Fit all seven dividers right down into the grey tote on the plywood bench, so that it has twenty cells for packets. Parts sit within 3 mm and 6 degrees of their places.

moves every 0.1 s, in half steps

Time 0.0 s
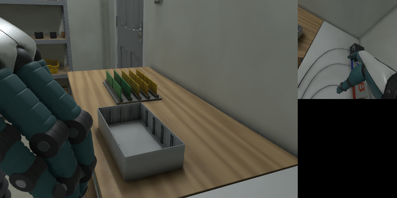C521 R471527284500600500600500500096t515488623i521606624m504606625r487607622l472604602e374454253

R499496503
hold
Ri501500500r500489501l500498501
Ri502500500m501500500r500458494l502476507
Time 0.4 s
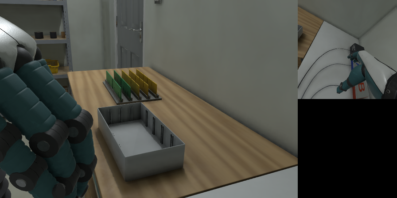C521 R471527284500600500600500500096t515488623i522605624m504606625r487600622l472603603e375454253

Rm502500500r502436467l506446496
Rm502500500r503448447l507438468
Ri501500500r502476456l504462454
Rl502488462
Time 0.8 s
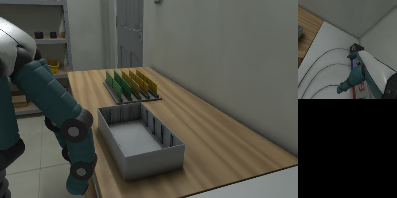C521 R471527284500600500600500500096t515488623i523605624m506606625r490540572l478538570e375454253

Rl500500484
Rr500501495l501500495
Rr500500498 B500502501
Rr500500498 B499507503
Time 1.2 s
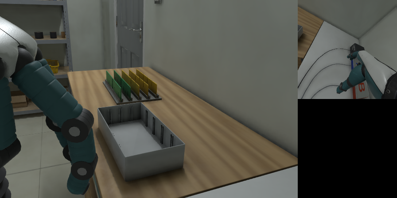C521 R471527284500600501600500500096t515488623i524605624m506606625r490540568l479539560e375454253

Rr500500498l500500499 B498514506
Rr500500498 B496522509
B495530512
B494537515
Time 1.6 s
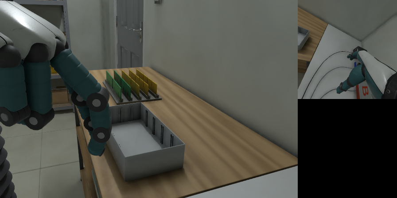C521 R471527298500600500600500503096t515488623i524605624m506606625r490540566l479539559e376453262

B494543518
B492549521
B491553523
B490558524
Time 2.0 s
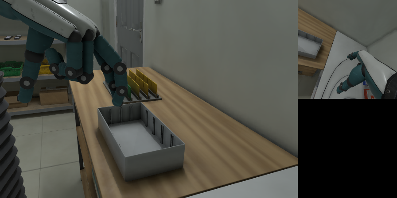C521 R472527326500600500600500509096t515488623i524605624m506606625r490540566l479539559e379453284

B490561525
B489565527
B489566528
B489568529
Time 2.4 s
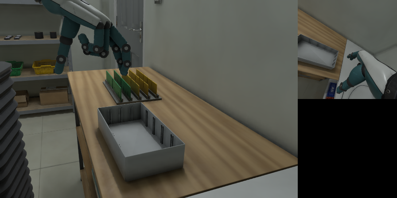C521 R470527363500600500599500517096t515488623i524605624m506606625r490540566l479539559e381454312

B489568529
B488569529
B489567528
B489566528
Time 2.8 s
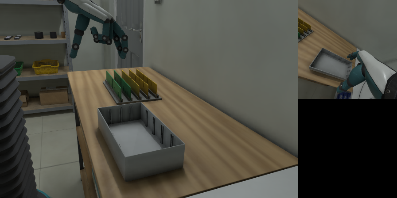C521 R465527401500600500597500525096t515488623i524605624m506606625r490540566l479539559e380454343

B489563527
B490558525
B491554523
B492550521
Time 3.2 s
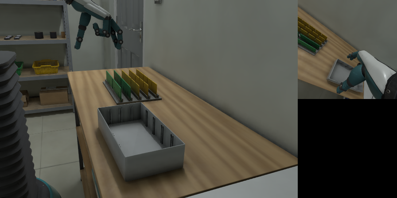C521 R458527433500600500595500532096t515488623i524605624m506606625r490540566l479539559e378454370

B493544518
B494538515
B495530513
B496523510
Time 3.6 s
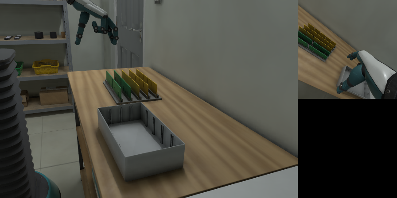C521 R453527453500600500593500536096t515488623i524605624m506606625r490540566l479539559e375455387

R499498498 B498516507
B499509504
hold
hold
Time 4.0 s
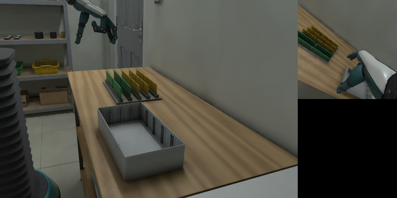C521 R452527457500600500593500537096t515488623i524605624m506606625r490540566l479539559e374455392

hold
hold
hold
hold
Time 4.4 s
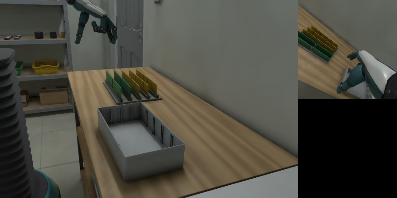C521 R452527457500600500593500537096t515488623i524605624m506606625r490540566l479539559e374454392

hold
hold
R497508488503500498500t500505501i500493501m500494500
R495518477508500497500t500512501i500485501m500488500
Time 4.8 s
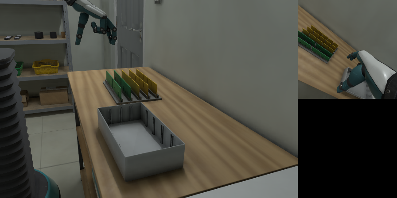C521 R451529455501600502593499537096t515491624i524601625m506603625r490540566l479539559e374457390

R496524479511500495500t500512501i500486501m500488500
R497524485510498493500t500513500i500489500m500488500
R500524493508498495500t500512500i500489500m500488500
R502526503508498495500t500513500i500489500m500488500
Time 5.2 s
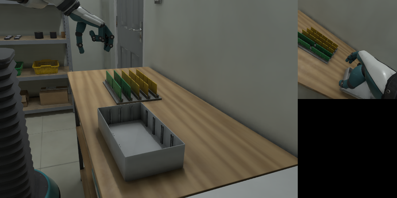C521 R451534452504599509592493538064t515507624i524584626m506587625r490540566l479539559e371488379

R509528511509498492500t500513500i500489500m500488500e498640504
R513530516509496492500t500511500i500488500m500488500e502664525
R518526520507498493500t500510500i500488500m500488500e508678552
R519522526507498493500t500509500i500487500m500488500e514658569
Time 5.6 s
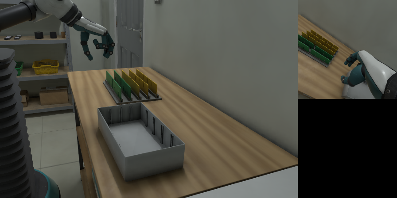C521 R455540455509598516591485539036t515520624i524570626m506572625r490540566l479539559e372520384

R521522532506498494500t500509500i500494500m500488500
R525522538506500494500t500510500i500494500m500495500
R530526545507500496500t500503500m500495500
R534526552505500497500t500504500
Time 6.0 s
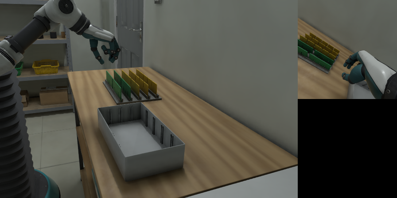C521 R460545463513597520590480539019t515529624i524562626m506563626r490540566l479539559e376546404

R536526558t500503499i500497499m500497499
R536526562501502502500t500501500i500499500m500499500
R536526565t500504499i500497499m500497499
R537524567498502504500t501510497i499495498m500495498r500500497l501501498
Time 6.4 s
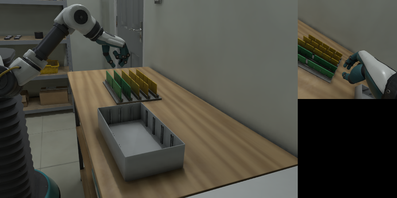C521 R468551475511597521591481538013t515532624i524560625m506560625r490540566l479539559e382558432

R537524571497502507500t500501500i500501500m500501500r500501500l501500500
R537522574495500508500l500500501
R537524574494500506500r500500501
R536522577493500507500
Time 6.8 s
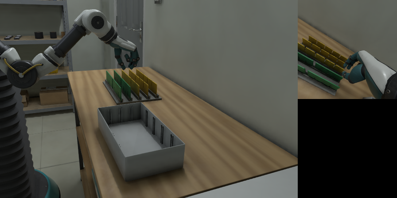C521 R476557490506598518592488538014t515533624i524561625m506562625r490540566l478539560e387558456

R536522577492502505500
R535522580490502507500
R535524580489502505500
R535522580488502503500
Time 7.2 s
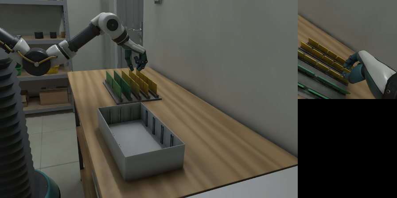C521 R484562506501599511592495538014t515532624i524561625m506562625r490540566l478539560e391550474

R533522579488502503500
R532522577489502502500
R529522577488502500500
R524522570491504497500
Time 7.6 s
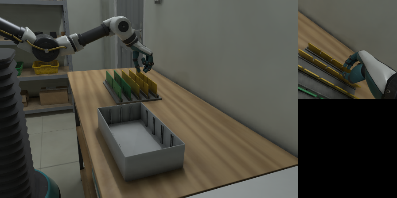C521 R490568521498600503593501538014t515532624i524561625m506562625r490540566l478539560e394539487

R518518560493504497500
R512516544
R507508529498502497500
R503504515
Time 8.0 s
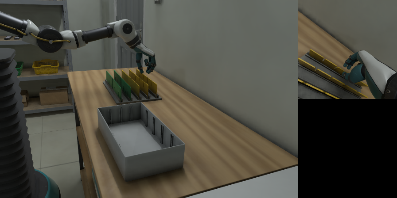C521 R493571530500600500593500536014t515532624i524561625m506562625r490540566l478539560e396531493

R499498506
hold
hold
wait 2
R496494501
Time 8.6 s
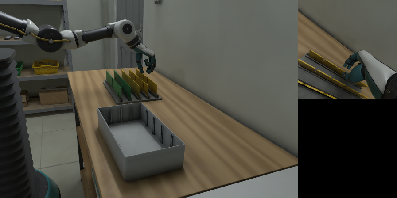C521 R493571530500600500593500536014t515532624i524561625m506562625r490540566l478539560e396531493

hold
hold
hold
R499508498
R501520497500502500500
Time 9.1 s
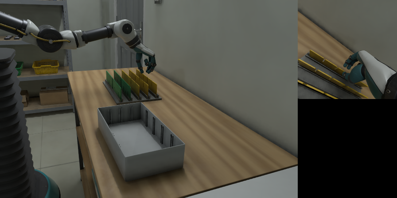C521 R493571530500600500593500536014t515532624i524561625m506562625r490540566l478539560e396531493

R501526497
R497522499t500504500i500495500m500495500
R496516501
R496512501t500504500i500494500m500495500
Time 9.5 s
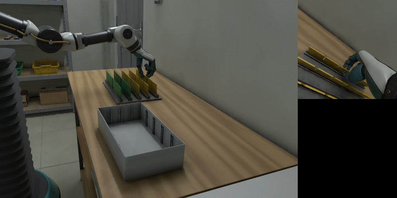C521 R493577529500600500594500535008t515535624i524558626m506558625r490540566l478539560e396532493

Rt500504500i500494500m500495500
R498498501i500494500m500495500
Rt500504500m500495500
Rt500501499i499498499m500499499
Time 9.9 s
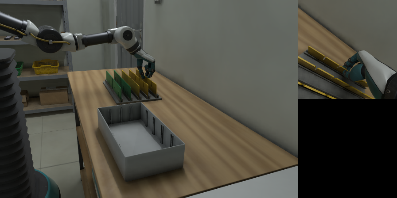C521 R494578529500600500594500535001t515537625i524553626m506553626r490540566l478539560e396532493

Rt501507497i499497498m500499498r500500499l501500499
R496494501t501512495i498495497m500497497r500500497l501500497
R496482501t501513496i499494498m500496498
R496464501t501511497m500495498r500500497l501500497
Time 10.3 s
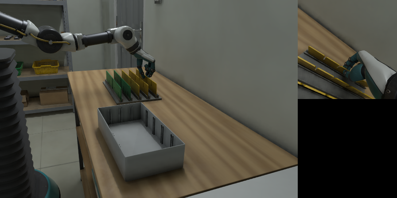C521 R493577529500600500594500535000t515539623i524553625m506553624r490540564l479539557e396532493

R498442501i498493498r500500497l501501497
R498426501i498493497
R498422501r500500497l500500498
R496432501r500501497l500500498
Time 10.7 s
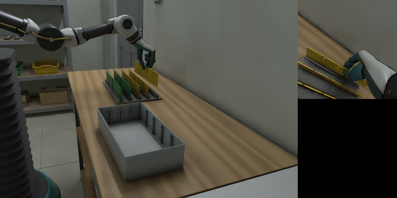C521 R494564529500600500594500535000t515539624i524552625m507553625r490540561l479540555e397529493

R496458501
R496482501
Rt501511496r500501498l500501498
hold
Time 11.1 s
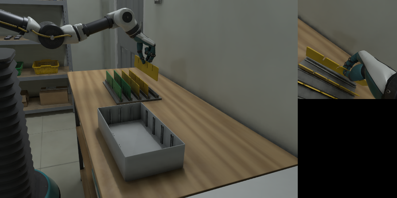C521 R493559529500600500594500535000t515539624i524552625m507553625r490541557l479540552e398528494

hold
R495488470r499501499l500501499
R490478437
R488478405
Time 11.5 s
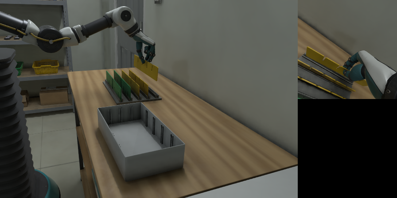C521 R493557521500600500594499535000t515539624i524552625m507553625r490542556l478541551e397531491

R485482393499500498500
R485490386
R485494386
R485496383497498499500
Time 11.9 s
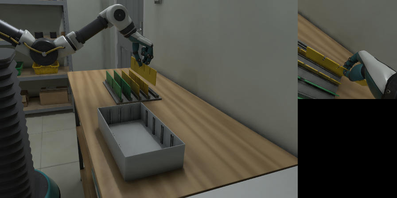C521 R490556498502600500594499535000t515539624i524552625m507553625r490542556l478541551e397541478

R487496385
R485496383499500498500
R485496386
R484496384499500498500
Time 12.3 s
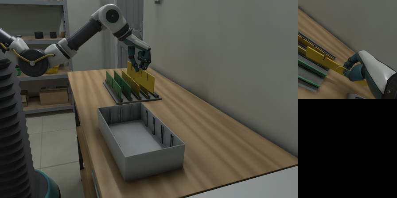C521 R488556474503600499594498535000t515539624i524552625m507553625r490542556l478541551e397548459

R484496384
R485496386499500498500
R487496385499500498500
R485496383499500498500
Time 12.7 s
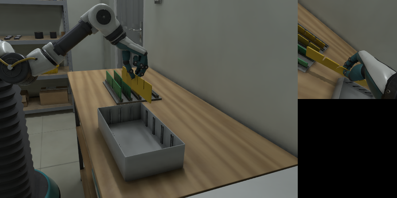C521 R485556450504600498593497536000t515539624i524552625m507553625r490542556l478541551e394549435

R485496383499500498500
R484494384499500498500
R484496384499500498500
R485498386
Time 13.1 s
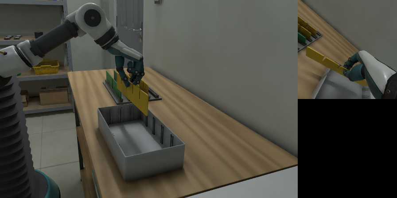C521 R483556426505600497593496536000t515539624i524552625m507553625r490542556l478541551e386541410

R487502385499500498500
R486506387
R487508396
R488508417501500497500
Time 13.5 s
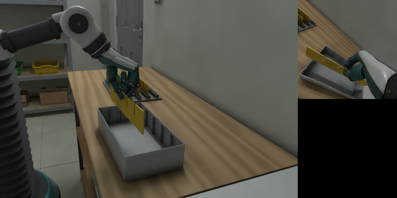C521 R480558404506600497593496536000t515539624i524552625m507553625r490542556l478541551e378528391

R491506442
R494502468499502498500t502511496i499494498r500501499
R496498491
hold
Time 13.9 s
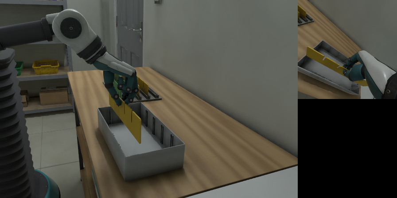C521 R480559398507600497593495535000t516540624i525552626m507553625r490543556l478542551e375522386

hold
hold
R497502502502498499500
R497508502501498497500
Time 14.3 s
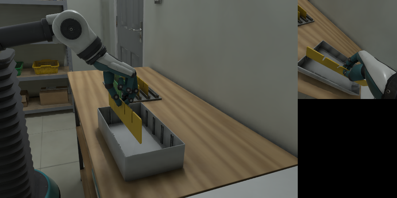C521 R480560398507600497593494536000t516539624i525552626m507553625r490543556l478542551e374522386

R497512502
R497510502
R496508505
R496508505
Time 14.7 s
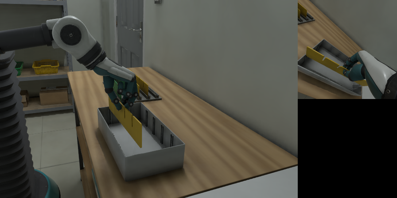C521 R480563399508600497593494536000t516539624i525552626m507553625r490543556l478542551e374523386

R496512505503500501500
R498514501506500501500
R499516498507500503500
R498518497507500503500
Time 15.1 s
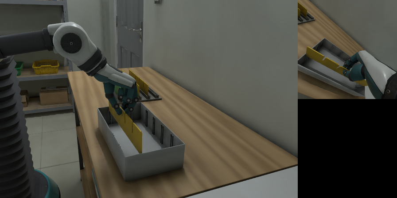C521 R480566398507600500593494536000t515539624i525552626m507553625r490543556l478542551e374525387

R499522498
R498526501
R497532502
R497534502
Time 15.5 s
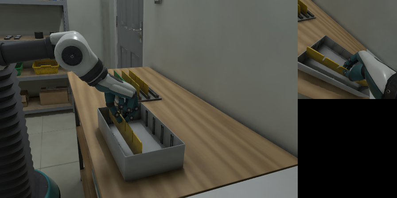C521 R480573398506600502593494536000t515539624i525552626m507553625r490543556l478542551e375529389

R497532502
R497528502
R497518502
R497512502
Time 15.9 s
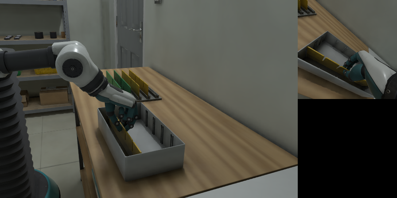C521 R480579398506600502593494536000t516539624i525552626m507553625r490543556l478542551e375532392

hold
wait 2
Rt502508497i498496498m499496498
R496496501t501503499i499499499m500499499
Rt500499500i500501500m500501500
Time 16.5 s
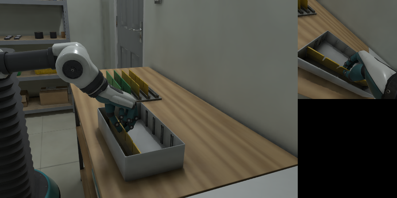C521 R480579398506600502593494536000t515539624i524553625m506554625r490543556l478542551e375533392

R494492499t500497500i501503500m500503500
R496478501t500495500i501505500m500505500
R496460505t500493500i500509500m500507500r500498504l500499504
R498444525501500502500t500496500i499507500m500505500r500499503l500499503
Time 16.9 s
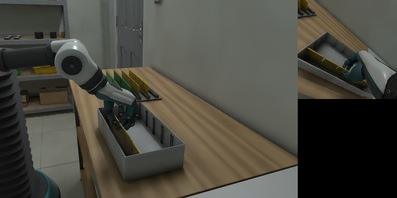C521 R480576398506600501593494536009t515534624i525558625m507559625r490542556l478541551e374530390

R498438549499500503500i499503500r500498507l501498506
R502456583r500499504l500500503
R502482606l500500503
R503496618r500500502l500500502
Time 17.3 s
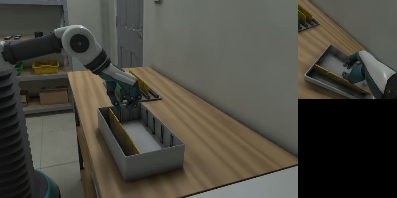C521 R480568413505600501593495536014t515532624i524561625m507562625r490540562l478540557e377534394

R503496618499500503500r500500502
R502496616r500500502
R501496619r500500502l501500501
R501496619r500500502
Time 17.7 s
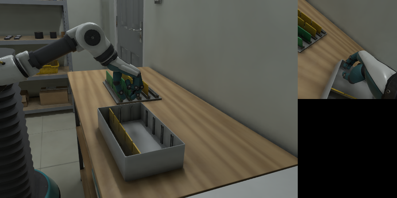C521 R481568436504600501593496535014t515532624i524561625m507562625r490540565l478540558e383548413

R503496618l501500501
R502496616498500501500l500499501
R502496616
R502496616
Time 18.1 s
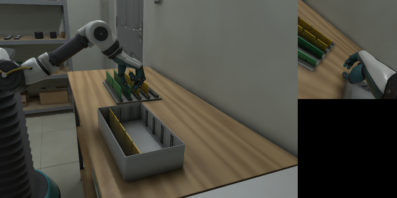C521 R482568460503600501594497535014t515532624i524561625m507562625r490540566l478539560e388555438

R502498616
R501496619499500503500
R502496616
R501496619
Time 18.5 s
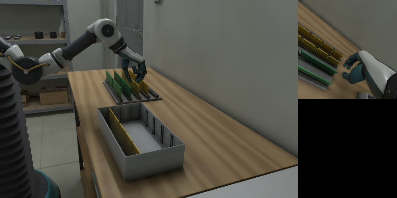C521 R483568484501600501594499535014t515532624i524561625m507562625r490540566l478539560e390555462

R502498616
R502498616
R502500616500500500500
R501504612
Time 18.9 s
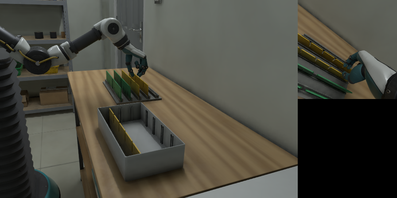C521 R484568507501600500594499535014t515532624i524561625m507562625r490540566l478539560e389549481

R500510605498500501500
R500512584
R499510560
R498504530502500499500
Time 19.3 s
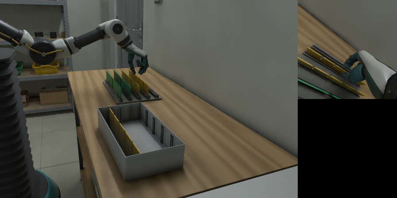C521 R484571524500600499594500535014t515532624i524561625m507562625r490540566l478539560e389543492

R498498511
hold
hold
R498508501
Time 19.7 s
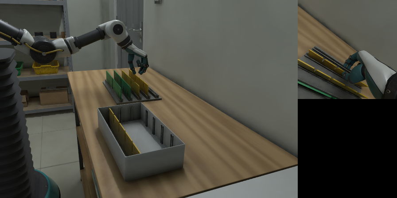C521 R484571526500600500593500535014t515532624i524561625m507562625r490540566l478539560e389542492

R500518500
R499524498
R497520499500500500500t500503500i500495500m500496500
R497516502
